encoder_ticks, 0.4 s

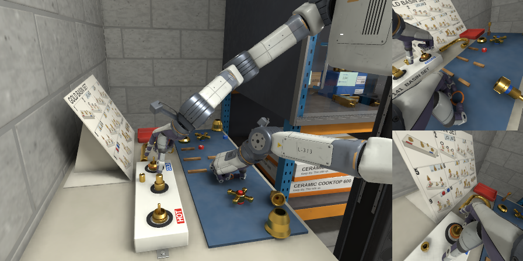R joints 52 9 -76 61 11 -87 139, 659 -99 65, 37 10 -92, 27 -96 0, 72, tips 15 -12 123, 15 106 124, 7 43 74, -10 40 66, -22 39 60. L joints 32 23 -75 91 28 -39 48, 430 -65 4, -19 -32 -93, -87 50 0, 18, tips 17 -23 106, 17 -69 108, 7 -44 67, -10 -41 60, -22 -40 54. Torso joints 899. Base. Camera 680 586 416, -20 -92 -35, -98 21 2
2640,2146,1186,2745,2179,1053,3629,72,15,-12,123,15,106,124,7,43,74,-10,40,66,-22,39,60,2411,2312,1192,3085,2364,1608,2595,18,17,-23,106,17,-69,108,7,-44,67,-10,-41,60,-22,-40,54,899,0,0,2048

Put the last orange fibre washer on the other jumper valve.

2648,2206,1124,2841,2162,1068,3564,47,15,2,124,15,84,125,7,43,73,-10,40,66,-22,39,60,2414,2316,1193,3097,2362,1598,2600,3,17,-25,106,17,-66,107,7,-43,68,-10,-41,60,-21,-40,54,900,0,0,2048
